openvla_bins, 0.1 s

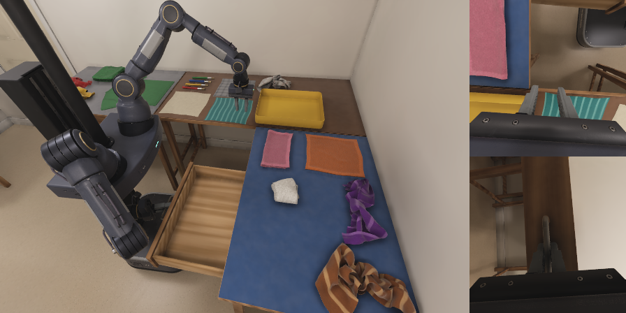R -298 226 1011, 98 -14 15, 2 -69 -72, 10. L 34 -234 1085, 4 69 72, -98 -13 18, 33. Base. Camera 1589, -5 -69 -72

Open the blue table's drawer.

128 128 128 128 128 128 2 128 128 128 128 128 128 77 125 128 128
